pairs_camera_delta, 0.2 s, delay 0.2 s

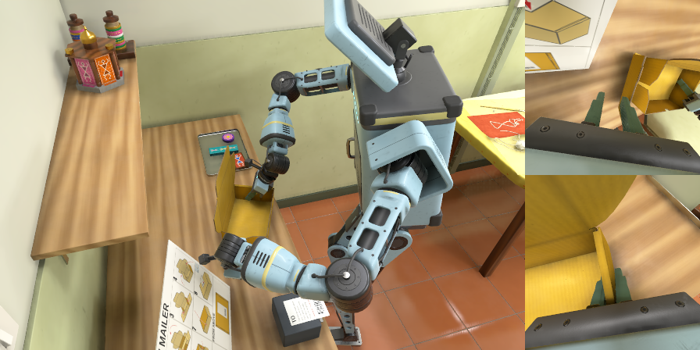R -53 82 1503, -51 59 63, 15 -66 74, 11. L -73 272 1168, 3 38 93, 12 -92 37, 29. Base. Camera 1095, 0 -74 -67

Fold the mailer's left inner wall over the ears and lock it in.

R: position x=-1 y=+6 z=+12 rotation rx=+0.4 ry=-0.7 rz=+0.8 grip=-1 | L: position x=+15 y=+24 z=+47 rotation rx=+18.1 ry=+2.1 rz=-3.4 grip=+14 | base forward=+0 left=+0 turn_left=+0.0
